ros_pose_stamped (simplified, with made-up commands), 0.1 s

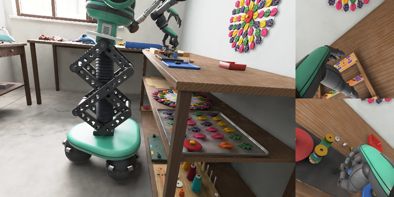R 378 -8 872, 0 0 -100, 100 -1 0, 9, tips 18 30 106, 18 64 108, 6 45 62, -10 43 56, -22 42 51. L 468 392 1051, 0 0 -100, -100 0 0, 96, tips 15 12 123, 21 -106 124, 4 -106 125, -13 -107 122, -28 -104 102. Base. Camera 119 -1169 916, 12 94 -31, 99 -10 9
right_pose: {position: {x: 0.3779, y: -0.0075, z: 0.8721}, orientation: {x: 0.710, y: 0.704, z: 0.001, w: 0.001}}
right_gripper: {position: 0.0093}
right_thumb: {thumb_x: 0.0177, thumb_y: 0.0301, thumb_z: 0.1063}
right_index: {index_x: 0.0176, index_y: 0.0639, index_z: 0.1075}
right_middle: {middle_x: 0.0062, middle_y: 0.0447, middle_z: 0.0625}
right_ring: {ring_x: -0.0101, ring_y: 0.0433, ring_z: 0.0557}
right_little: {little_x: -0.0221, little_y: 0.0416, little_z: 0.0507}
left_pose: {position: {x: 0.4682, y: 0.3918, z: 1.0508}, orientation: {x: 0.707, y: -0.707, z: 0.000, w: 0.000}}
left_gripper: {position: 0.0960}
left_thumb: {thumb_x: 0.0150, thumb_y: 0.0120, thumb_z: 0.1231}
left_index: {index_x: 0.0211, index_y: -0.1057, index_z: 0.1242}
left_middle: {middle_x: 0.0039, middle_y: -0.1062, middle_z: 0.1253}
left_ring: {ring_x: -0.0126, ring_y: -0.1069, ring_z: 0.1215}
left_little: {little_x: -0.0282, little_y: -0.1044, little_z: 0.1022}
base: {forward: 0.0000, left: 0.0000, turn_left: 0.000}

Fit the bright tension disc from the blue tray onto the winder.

right_pose: {position: {x: 0.3771, y: -0.0070, z: 0.8694}, orientation: {x: 0.710, y: 0.704, z: 0.001, w: 0.001}}
right_gripper: {position: 0.0000}
right_thumb: {thumb_x: 0.0168, thumb_y: 0.0401, thumb_z: 0.1013}
right_index: {index_x: 0.0196, index_y: 0.0539, index_z: 0.1025}
right_middle: {middle_x: 0.0062, middle_y: 0.0447, middle_z: 0.0624}
right_ring: {ring_x: -0.0102, ring_y: 0.0435, ring_z: 0.0556}
right_little: {little_x: -0.0217, little_y: 0.0416, little_z: 0.0506}
left_pose: {position: {x: 0.4681, y: 0.3919, z: 1.0509}, orientation: {x: 0.707, y: -0.707, z: 0.000, w: 0.000}}
base: {forward: 0.0001, left: 0.0000, turn_left: 0.000}
